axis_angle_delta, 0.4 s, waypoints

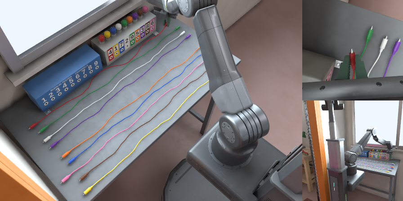R 684 -309 861, 5 -12 -99, -93 -38 0, 11. Base. Camera -32 518 1847, 38 -38 -84, -71 -71 0

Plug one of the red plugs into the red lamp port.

position: -0.8 13.1 3.3; rotation: 0.00 0.01 1.00 25.6; gripper: 0.0
